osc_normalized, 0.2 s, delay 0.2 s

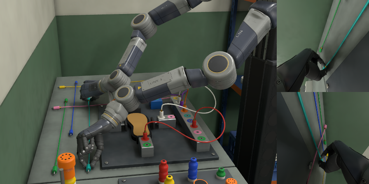R 581 -314 13, -12 -74 -66, 96 -25 11, 1, tips 15 36 123, 16 59 124, 7 45 63, -10 42 57, -22 42 51. L 708 172 15, 24 55 -80, -96 26 -11, 1, tips 15 -35 123, 16 -58 124, 7 -45 63, -10 -42 57, -22 -41 51. Base. Camera 887 1005 593, -35 -86 -38, -92 38 0

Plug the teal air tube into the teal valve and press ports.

[0.002, 0.017, 0.106, 0.000, 0.000, 0.000, 1.00, -0.006, -0.029, 0.013, -0.006, 0.029, 0.013, 0.000, 0.000, 0.000, 0.000, 0.000, 0.000, 0.000, 0.000, 0.000, -0.009, -0.020, 0.105, 0.000, 0.000, 0.000, 1.00, 0.002, -0.008, -0.001, 0.000, 0.000, 0.000, 0.000, 0.000, 0.000, 0.000, 0.000, 0.000, 0.000, 0.000, 0.000, 0.000, 0.000, 0.000]
